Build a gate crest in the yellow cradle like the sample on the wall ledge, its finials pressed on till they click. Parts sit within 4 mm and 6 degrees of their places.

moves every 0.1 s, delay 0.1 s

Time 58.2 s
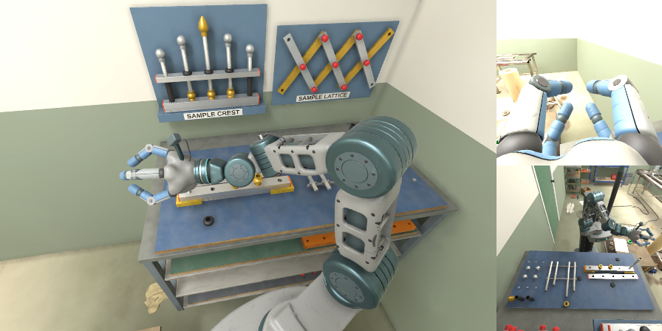C543 R434597345401513504512570570040t500471657i530500657m500530657r470500657e548553312 E475543

R500500500 B483499568
B482499572
B481499575
B480498578
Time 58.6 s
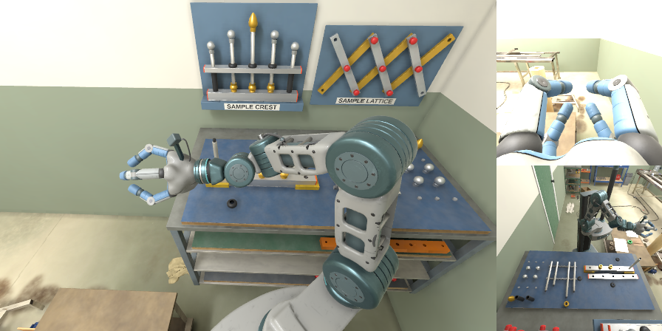C543 R434597345401513504512570570040t500471657i530500657m500530657r470500657e548553312 E475543

B480498581
B480498581
R500500500 B480498581
B479498583
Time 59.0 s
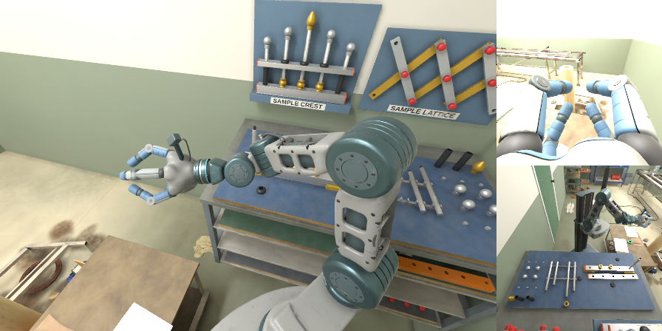C543 R434597345401513504512570570040t500471657i530500657m500530657r470500657e548553312 E475543

B479498584
B479498583
B479498582
B479498581
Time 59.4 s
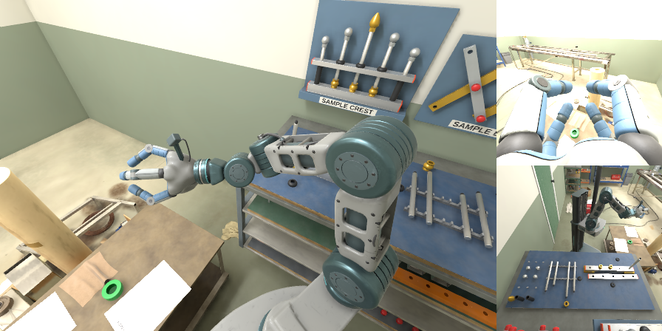C543 R434597345401513504512570570040t500471657i530500657m500530657r470500657e547553311 E475543

B480498580
B481498578
B481498576
B482498573
